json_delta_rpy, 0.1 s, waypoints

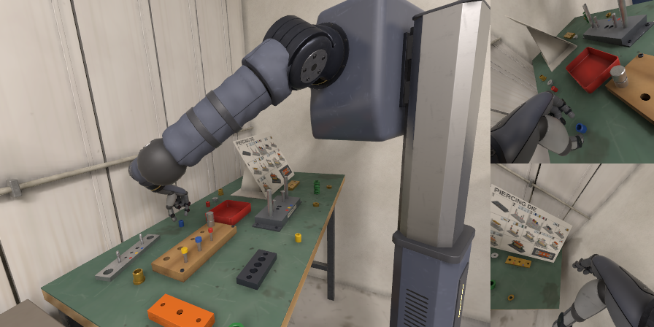R 378 -448 1212, 0 0 -100, 100 0 0, 96, tips 15 -12 123, 21 106 124, 4 106 125, -13 107 122, -28 104 102. L 539 322 864, 0 0 -100, -25 97 0, 20, tips 15 -22 125, 15 -72 126, 6 -43 74, -10 -40 66, -21 -39 60. Base. Camera -240 598 1206, 78 -59 -21, -62 -78 -8

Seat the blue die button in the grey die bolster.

{"right": {"position": {"x": 0.6, "y": -0.8, "z": 0.4}}, "left": {"position": {"x": 1.3, "y": 0.1, "z": -19.4}, "rotation": {"roll": -0.1, "pitch": -0.1, "yaw": -0.3}, "thumb": {"thumb_x": 0.2, "thumb_y": 0.3, "thumb_z": 0.0}, "index": {"index_x": -0.1, "index_y": 0.5, "index_z": -0.1}, "middle": {"middle_x": -0.4, "middle_y": -0.6, "middle_z": -0.2}, "ring": {"ring_x": 0.0, "ring_y": -0.1, "ring_z": 0.0}, "little": {"little_x": 0.2, "little_y": 0.0, "little_z": 0.0}}, "base": {"forward": -0.1, "left": 0.0, "turn_left": 0.0}}
